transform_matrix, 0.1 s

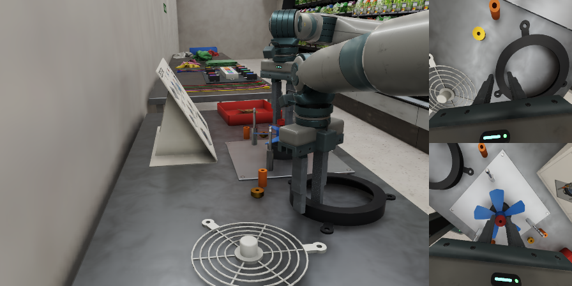R 572 -11 929, 0 0 -100, 87 -49 0, 30. L 483 303 845, 0 0 -100, -65 -76 0, 40. Camera 469 959 1189, 29 -90 -32, -96 -29 -3
right matrix: 0.493 0.870 0.003 0.572 0.870 -0.493 0.002 -0.011 0.003 0.001 -1.000 0.929; gripper: 0.030
left matrix: 0.762 -0.647 -0.003 0.483 -0.647 -0.762 0.000 0.303 -0.002 0.002 -1.000 0.845; gripper: 0.040

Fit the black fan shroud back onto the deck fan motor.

right matrix: 0.493 0.870 0.004 0.572 0.870 -0.493 0.002 -0.011 0.003 0.003 -1.000 0.927; gripper: 0.020
left matrix: 0.762 -0.648 -0.001 0.483 -0.648 -0.762 0.000 0.303 -0.001 0.001 -1.000 0.843
